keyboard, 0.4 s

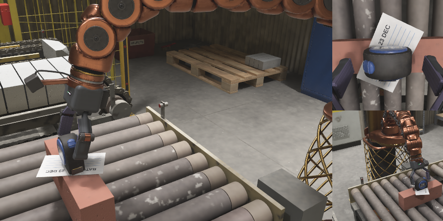R -188 345 559, -28 94 -18, -52 1 85, 96. Camera 1230, 0 43 90, 100 0 0

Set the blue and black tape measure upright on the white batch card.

> d25 r64 w16
